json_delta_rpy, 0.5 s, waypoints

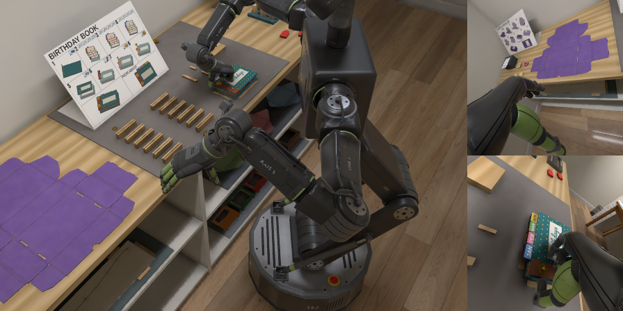R 366 -316 834, 0 0 -100, -76 -65 0, 27, tips 15 18 107, 16 75 107, 6 45 70, -10 40 61, -22 40 56. L 402 390 1098, 0 -1 -100, -100 0 0, 96, tips 15 12 123, 21 -106 124, 4 -106 125, -13 -107 122, -28 -104 102. Base. Camera 274 1145 1990, 2 -69 -73, -100 -2 -2

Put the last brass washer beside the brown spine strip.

{"right": {"position": {"x": -0.7, "y": -0.2, "z": 70.1}, "grip": 0.19, "thumb": {"thumb_x": 1.8, "thumb_y": 5.6, "thumb_z": -0.2}, "index": {"index_x": 1.0, "index_y": -5.0, "index_z": 1.1}, "middle": {"middle_x": 0.0, "middle_y": -1.3, "middle_z": 4.2}, "ring": {"ring_x": -0.1, "ring_y": 0.2, "ring_z": 3.9}, "little": {"little_x": 0.5, "little_y": -0.5, "little_z": 2.7}}, "left": {"position": {"x": -0.5, "y": 0.3, "z": 0.2}}, "base": {"forward": 0.0, "left": 0.2, "turn_left": 0.0}}
